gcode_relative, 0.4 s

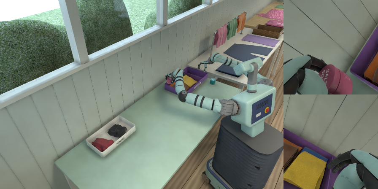R 687 -104 202, 6 25 -97, 99 10 9, 52, tips 12 7 104, 18 72 105, 3 72 105. L 744 245 169, 21 1 -98, -98 -4 -21, 47, tips 13 -10 105, 18 -70 105, 3 -69 104. Base. Camera -601 1294 1267, 71 -39 -59, -51 -86 -5

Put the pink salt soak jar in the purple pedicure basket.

T1 G91 G1 X0.1 Y-0.3 Z-0.1 A0.0 B0.0 C0.0 S52.3
T2 G91 G1 X16.7 Y-68.0 Z2.7 A-0.2 B0.1 C-2.7 S32.8
